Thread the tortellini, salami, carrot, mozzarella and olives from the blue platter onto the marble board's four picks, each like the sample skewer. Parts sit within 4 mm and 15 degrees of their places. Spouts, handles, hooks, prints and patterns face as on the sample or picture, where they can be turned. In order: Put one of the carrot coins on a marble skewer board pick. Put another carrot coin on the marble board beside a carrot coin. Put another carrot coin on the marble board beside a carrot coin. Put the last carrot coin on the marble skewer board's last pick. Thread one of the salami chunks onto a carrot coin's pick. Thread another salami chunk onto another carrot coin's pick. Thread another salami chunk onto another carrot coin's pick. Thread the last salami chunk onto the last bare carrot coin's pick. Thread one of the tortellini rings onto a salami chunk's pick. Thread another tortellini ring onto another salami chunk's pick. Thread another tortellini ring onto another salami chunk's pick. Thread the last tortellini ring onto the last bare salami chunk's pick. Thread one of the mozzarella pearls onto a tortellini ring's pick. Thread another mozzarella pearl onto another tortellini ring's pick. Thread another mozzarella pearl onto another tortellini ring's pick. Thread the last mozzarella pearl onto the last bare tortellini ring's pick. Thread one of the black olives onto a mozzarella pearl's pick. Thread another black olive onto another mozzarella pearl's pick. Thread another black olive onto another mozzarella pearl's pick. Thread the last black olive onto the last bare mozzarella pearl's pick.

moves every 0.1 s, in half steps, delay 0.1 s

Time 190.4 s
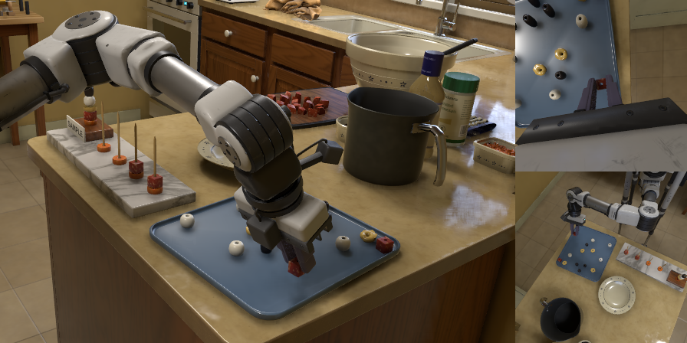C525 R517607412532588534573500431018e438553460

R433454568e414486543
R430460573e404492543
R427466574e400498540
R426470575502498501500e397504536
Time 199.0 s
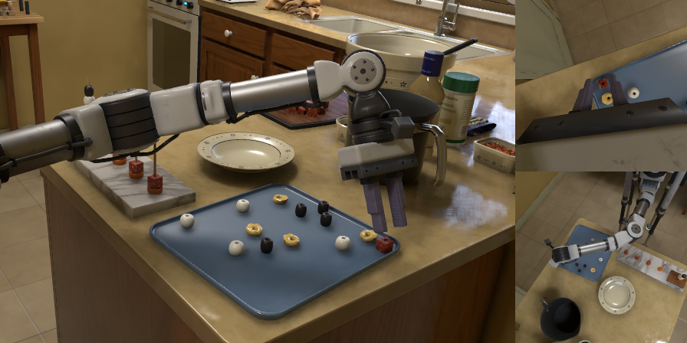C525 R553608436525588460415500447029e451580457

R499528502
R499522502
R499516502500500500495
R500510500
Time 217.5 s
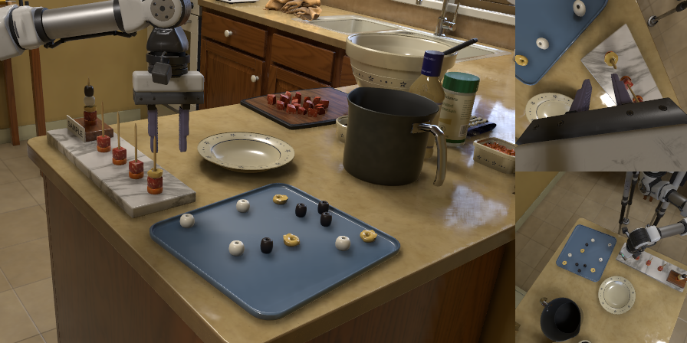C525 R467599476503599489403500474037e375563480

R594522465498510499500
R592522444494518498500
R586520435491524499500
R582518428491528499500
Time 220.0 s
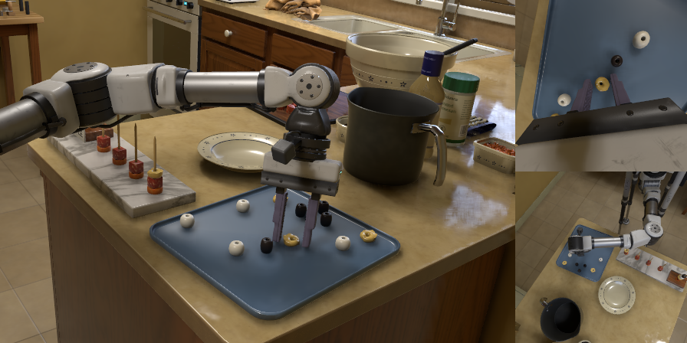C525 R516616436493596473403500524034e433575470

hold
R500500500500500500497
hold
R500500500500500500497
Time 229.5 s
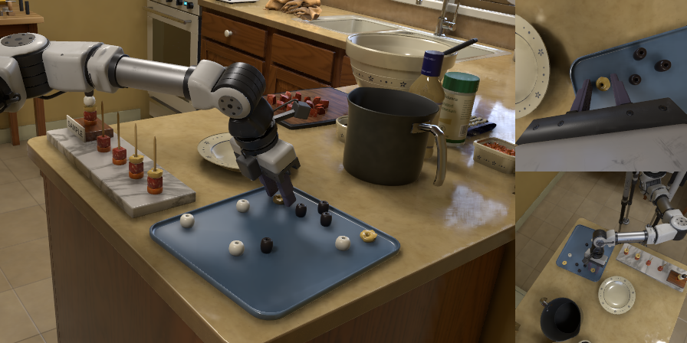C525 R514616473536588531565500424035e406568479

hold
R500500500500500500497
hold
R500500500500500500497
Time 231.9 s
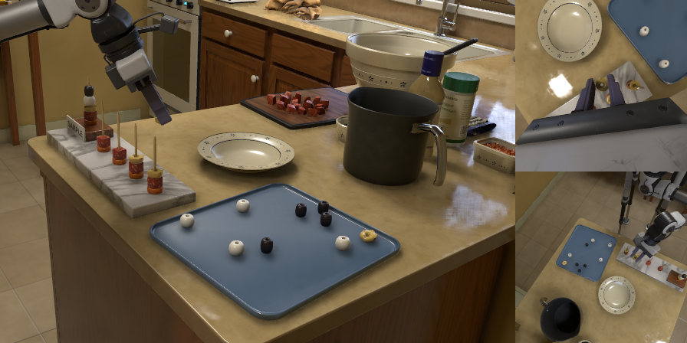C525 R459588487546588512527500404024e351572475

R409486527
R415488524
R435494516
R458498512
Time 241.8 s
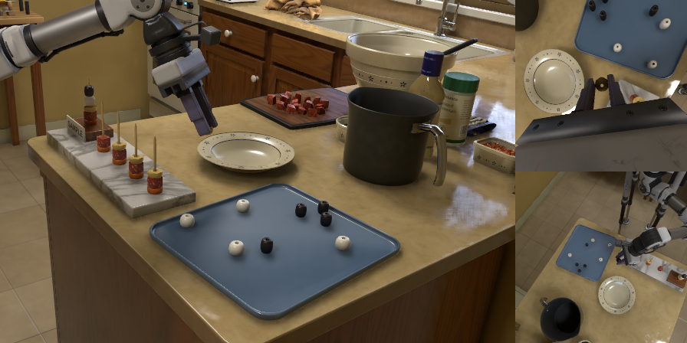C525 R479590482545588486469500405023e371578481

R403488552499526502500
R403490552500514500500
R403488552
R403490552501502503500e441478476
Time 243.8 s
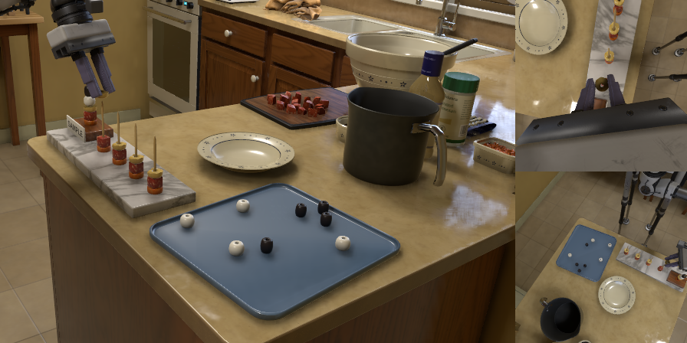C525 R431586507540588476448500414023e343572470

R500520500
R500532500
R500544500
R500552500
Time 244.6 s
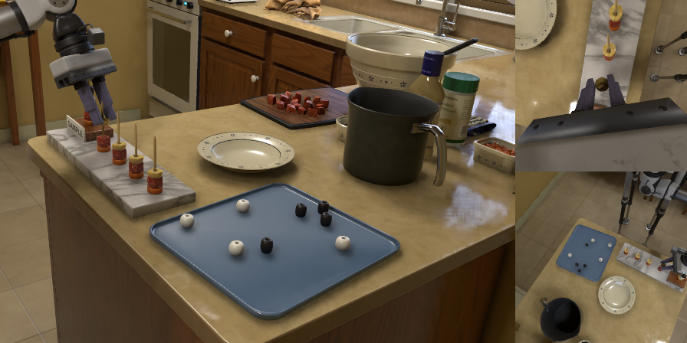C525 R431601507540588476449500414023e340581470

R500522500500500500513
hold
R500500500
hold
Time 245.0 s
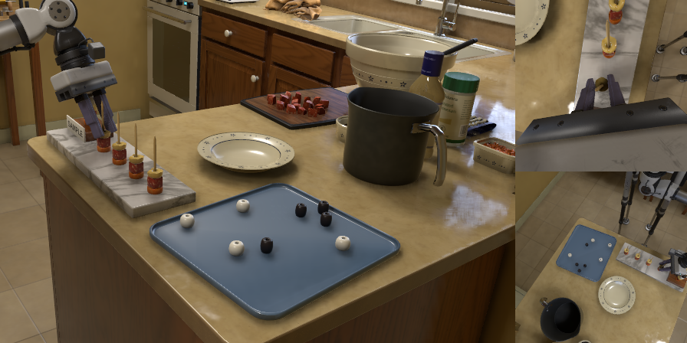C525 R431606507540588476449500414023e339583469

hold
hold
hold
hold
R500480500500498500500
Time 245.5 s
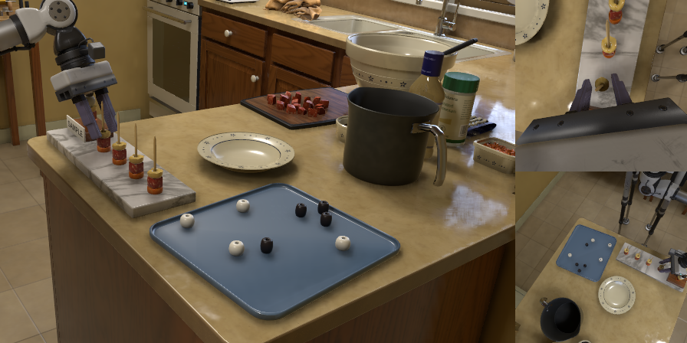C525 R431606507540588476449500414036e339583469

R503456499500496500500
R513432492500492500500
R527418482500486500497
R549424468500482500500
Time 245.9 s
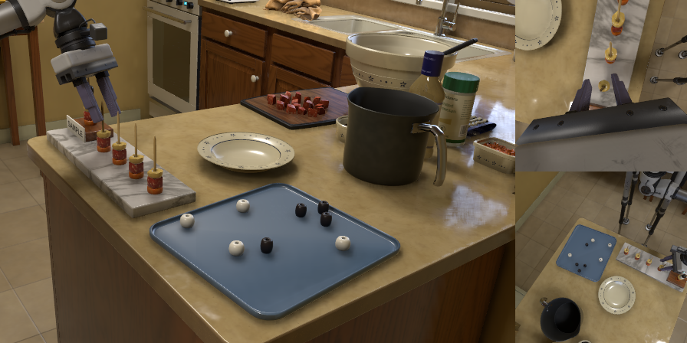C525 R433595506541588478453500412036e340579470

R569442456498480499500
R584468446498480499500
R589490442500478500500e527464507
R590508440500476500500
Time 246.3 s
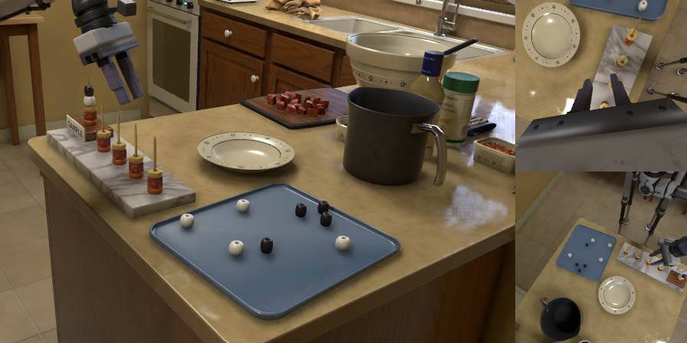C525 R446585498544588483464500407033e345569471

R587518441500476500500
R587526441500476500500
R586528443499476497500
R586532443499476497500
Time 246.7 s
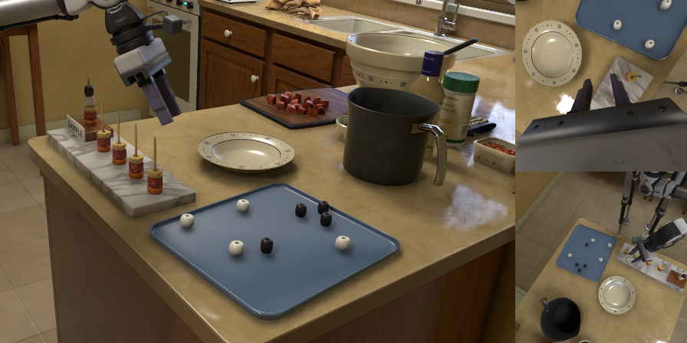C525 R467589483546589492484500401033e353562473

R585534444500476500500
R584538446500476500500
R581542446500478500500e575488515
R575548447500482500500e578510520
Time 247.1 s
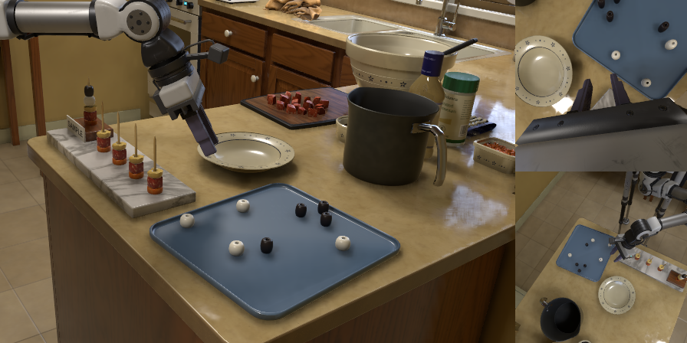C525 R483595473547589500500500400033e366555475

R569552453500484500500
R550544466501488498500
R529532479501494498500
R513518492
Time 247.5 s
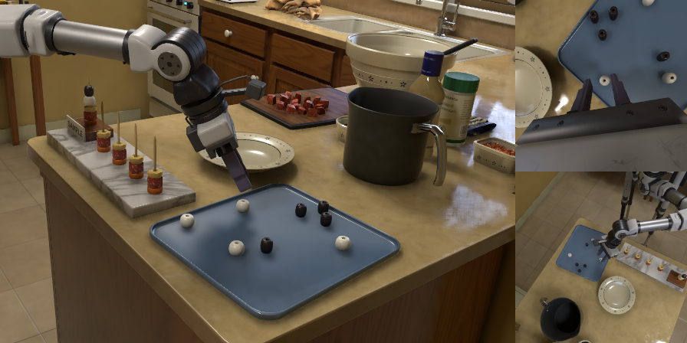C525 R498606463546588506512500401033e382556478

R504506498
hold
hold
R499510502
R498522503
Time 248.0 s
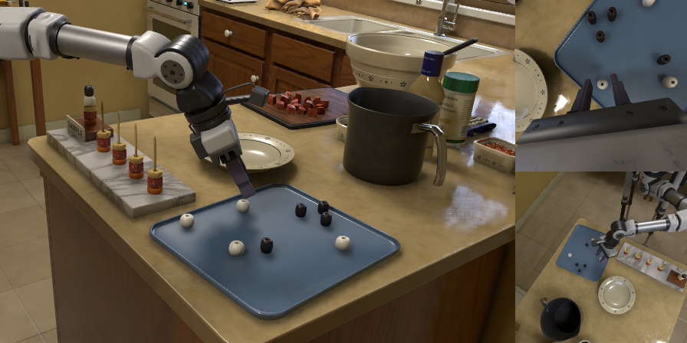C525 R499608462547588506512500401033e384556478

R498528503
R500528500
R500524500500498500500
R500516500500498500497
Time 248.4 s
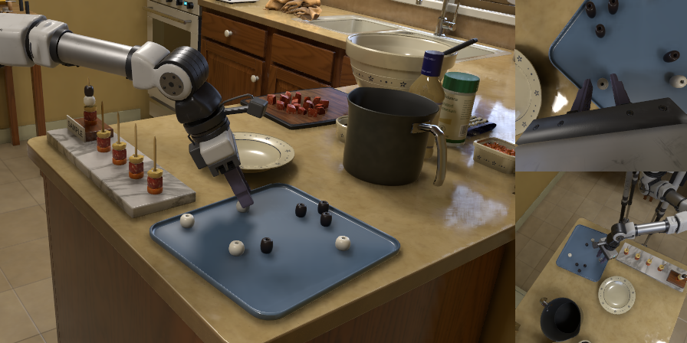C525 R499613462547588506512500401033e383558479

R500508500
R500504500
R500502500
hold
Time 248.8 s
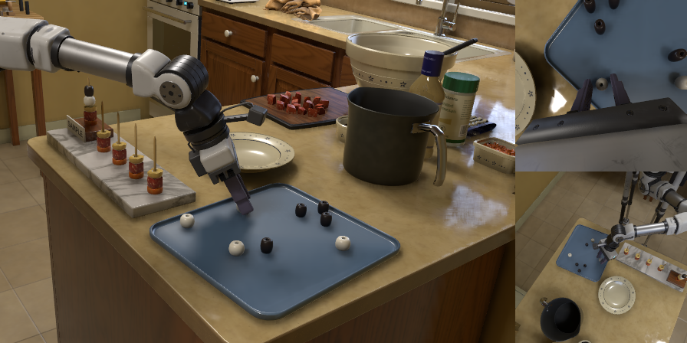C525 R499616462547588506513500401033e384559479

R500500500500500500497
hold
R500500500500500500497
hold
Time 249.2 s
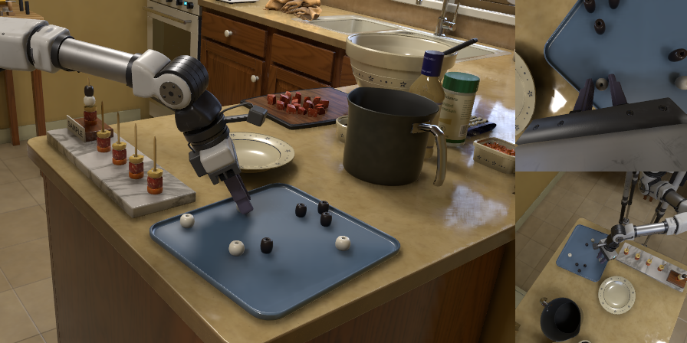C525 R499616462547588506513500401027e384559479

R500500500500500500497
hold
R500500500500500500497
R500498500
R500484500
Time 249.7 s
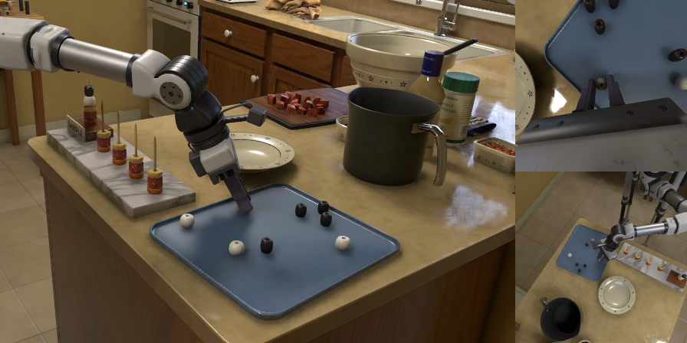C525 R499616462547588506513500401021e384559479

R497466501
R487444501500494500500
R473428503499486502500e477480491
R455424505500478500500e463492494
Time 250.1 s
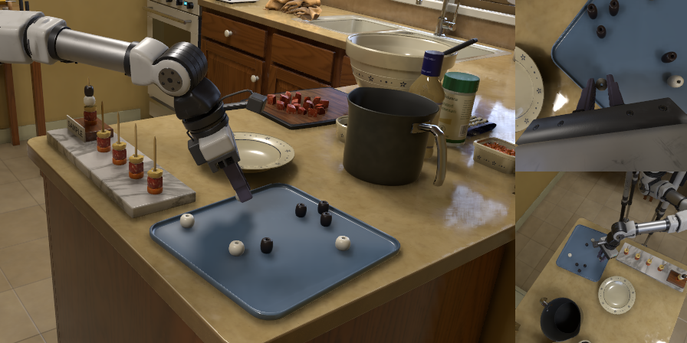C525 R498609462547588507515500401021e382556478

R439430507500472500500e453500494
R429434507500470500500e448496491
R425440507500468500500e441484484
R418452506500468500500e440496485
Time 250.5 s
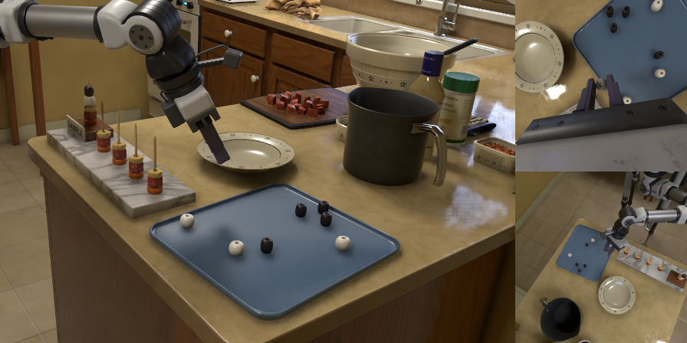C525 R486593464545588516533500406021e373554476

R412464507499468502500e439508487
R411476509499472502500e432510482
R415486507499476502500
R433496505499484502500
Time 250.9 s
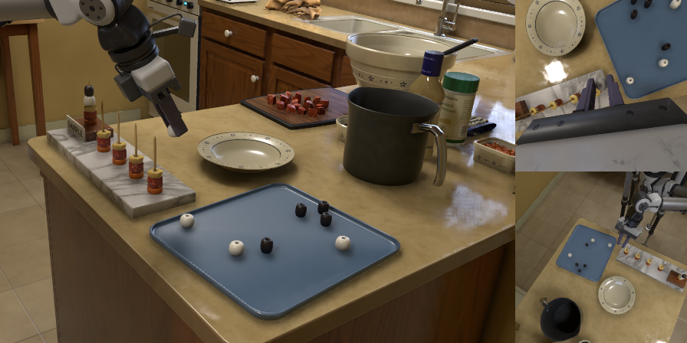C525 R468585465540588525554500416021e359555473

R459500503500490500500
R482502502
R494502501
hold
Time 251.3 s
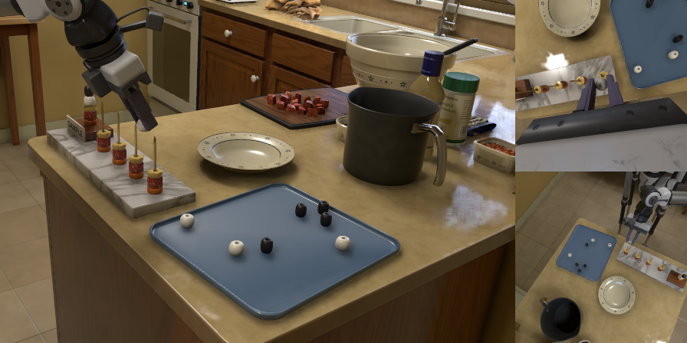C525 R457584466538588528561499421021e350555469

hold
R508502506
R515504510
R518506512
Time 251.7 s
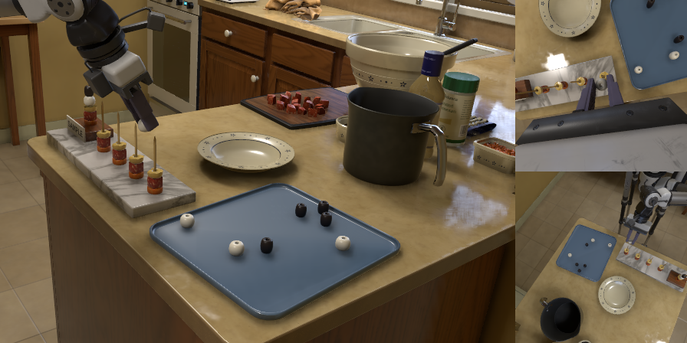C525 R458584467538588528561500421021e350555469

R516508511
R512508508
R505510503
R502514501
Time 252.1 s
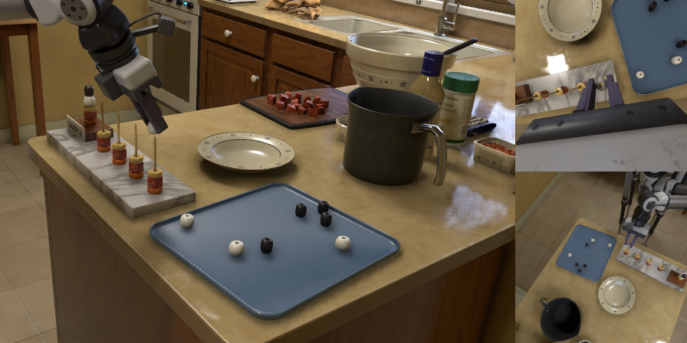C525 R461586469537588528561500421021e353555471

R500520500
R500536500
R500552500
R499562502
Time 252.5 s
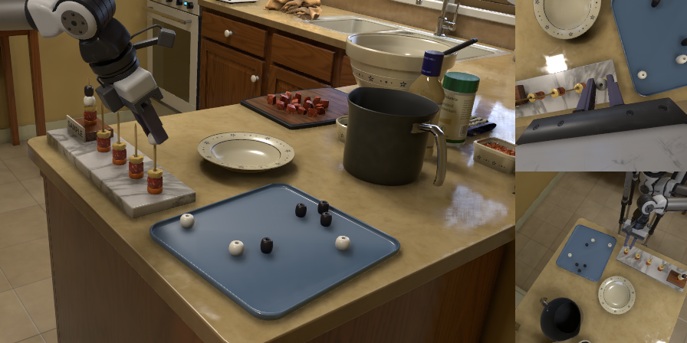C525 R461592469538588528561500421021e352557471

R499560502
R500544500
R500524500499500502512
hold
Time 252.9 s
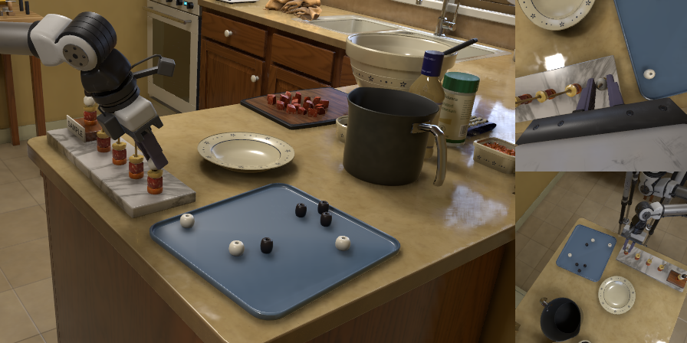C525 R461601469538588528561499421021e352562472

R499500502
hold
hold
hold
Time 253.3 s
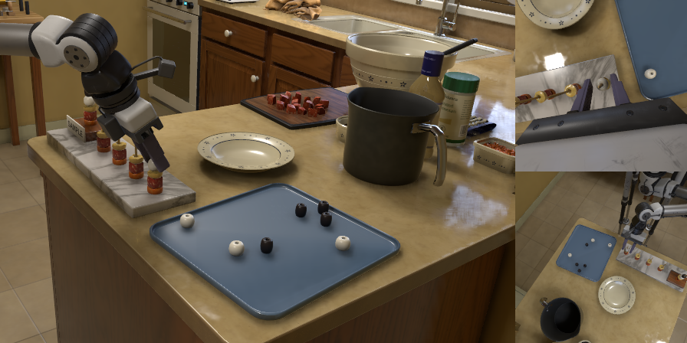C525 R461602469537589528561500421033e352562472

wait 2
R498486496
R492470490
R484462477
R481464460
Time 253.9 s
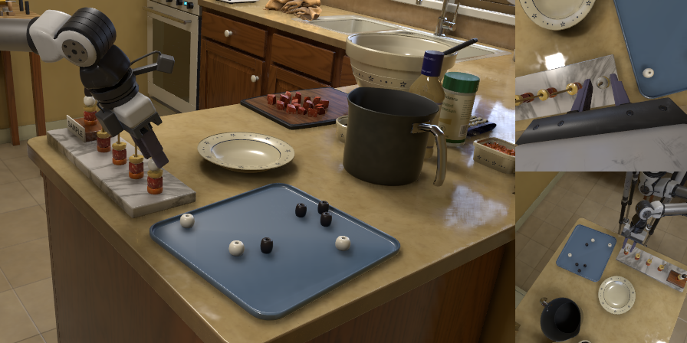C525 R460599468537589528561500421033e351561472

R501476445
R527492436
R553512437e578472520
R570526441e607500535
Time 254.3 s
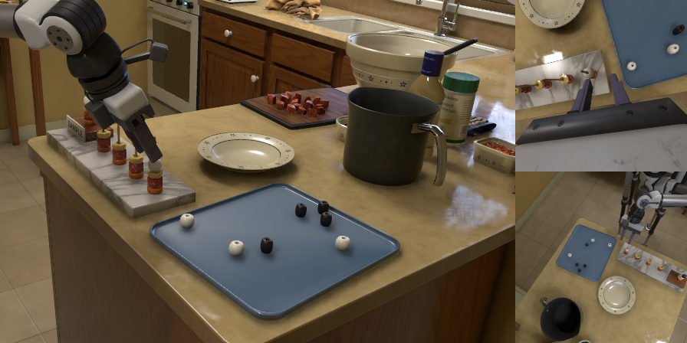C525 R461594457537588528561500421033e355555471

R577530444e619504531
R579532445e618496519
R579532445e622514516
R579532445e622520509
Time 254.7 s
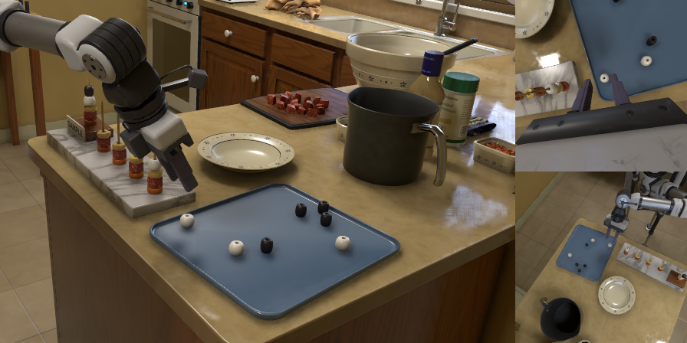C525 R477600445537589528561500421033e379553477

R575530447e610506496
R567526449e598498485
R550518459
R534512472500502500500
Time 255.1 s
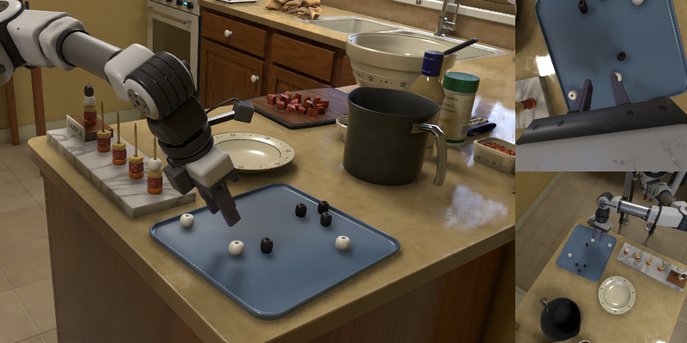C525 R491606435537589528561500421033e403555477

R516504487
hold
hold
R498510499501500498500
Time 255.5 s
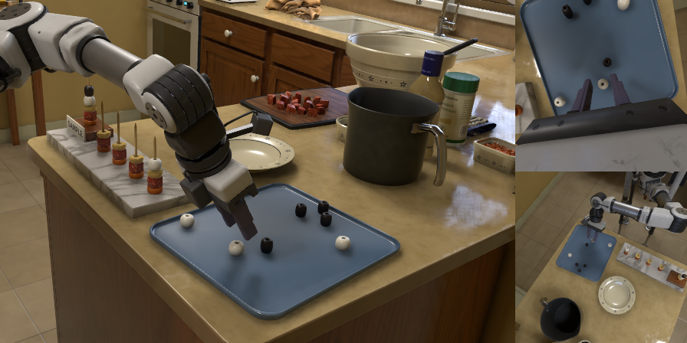C525 R498608430537589528560500420033e409555475

R498522499
R498530499
R499530502
R499524502
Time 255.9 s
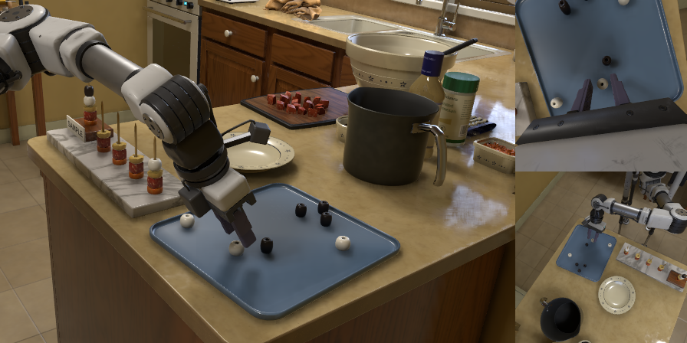C525 R497612430538588529560500420033e410557475

R500516500500500500497
R498510499
hold
R500502500
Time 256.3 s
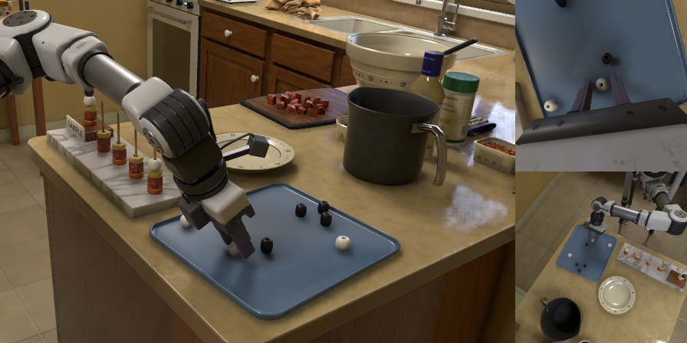C525 R497616430538588529560500420032e410558476

R500500500500500500497
hold
R500500500500500500497
hold
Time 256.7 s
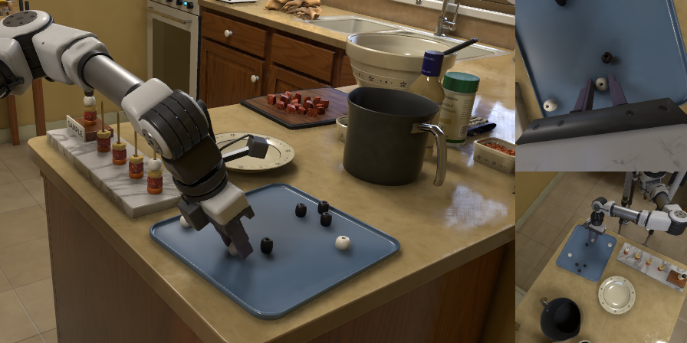C525 R497616430538588529560500420027e410558476

R500500500500500500497
hold
R500500500500500500497
hold
R500496500
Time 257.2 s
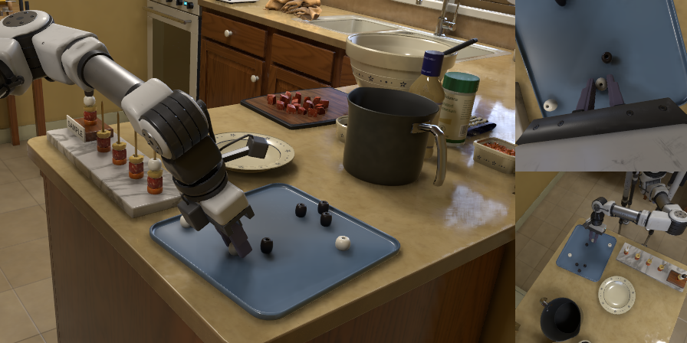C525 R497616430538588529560500420022e410558476

R500482500
R499464502
R488444514
R473430528
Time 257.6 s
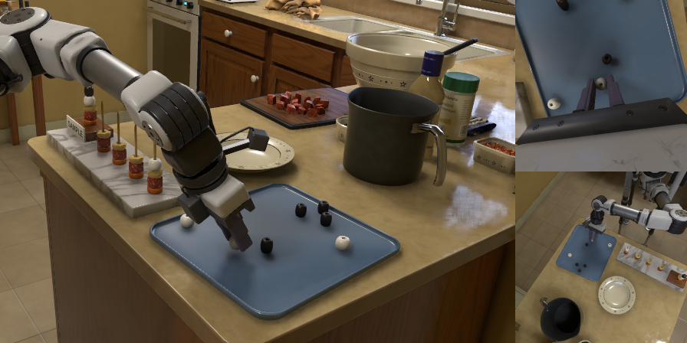C525 R497612430538588529560500420021e409557476

R457432545
R446442557
R437452566
R435458567
